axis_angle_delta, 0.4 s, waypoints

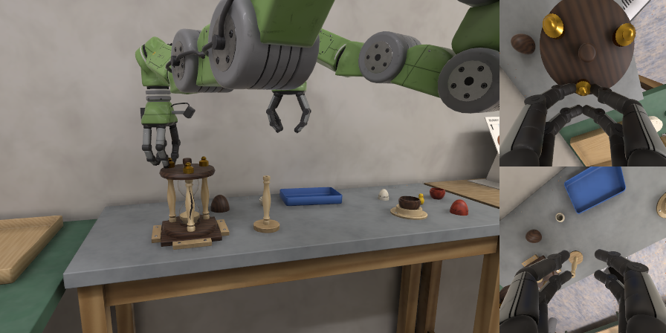R 543 -194 262, 0 0 -100, -80 -60 0, 37, tips 18 -27 147, 18 26 147, -18 26 147, -18 -26 147. L 661 131 186, 0 0 -100, -66 75 0, 18, tips 18 17 146, 18 -17 146, -18 -6 143, -18 6 143. Base. Camera -131 440 334, 79 -58 -20, -60 -80 -1

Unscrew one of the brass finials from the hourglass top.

right position: 0.0 0.0 0.0; gripper: 3.7; thumb: 0.0 0.0 0.0; index: 0.0 0.0 0.0; middle: 0.0 0.0 0.0; ring: 0.0 0.0 0.0
left position: -1.4 0.6 0.0; rotation: 0.00 0.00 1.00 51.5; gripper: 0.3; thumb: 0.0 -1.0 -0.4; index: 0.0 1.4 -0.5; middle: 0.0 0.4 -0.2; ring: 0.0 -0.4 -0.2
base: 0.0 0.0 0.0
